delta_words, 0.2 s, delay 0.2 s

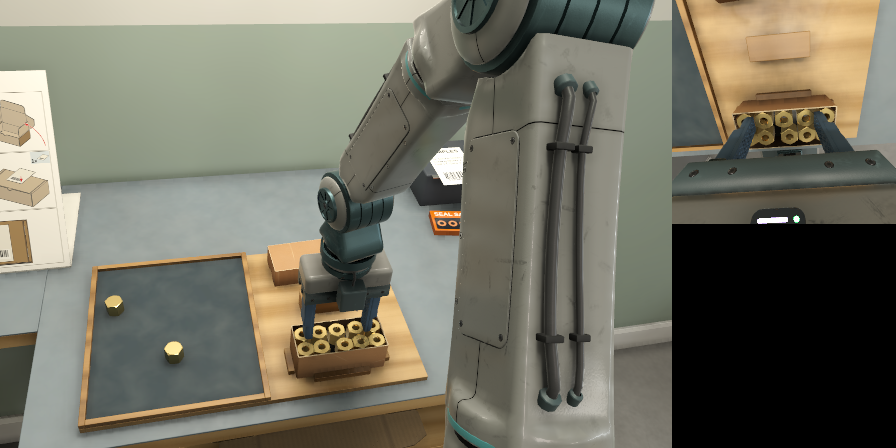R 58 643 542, 0 100 0, 97 0 24, 72. Base. Camera 1509, 6 65 76, 100 -9 0

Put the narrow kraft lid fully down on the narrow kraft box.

R left 4 up 11 away 17 cw 9 B500500500
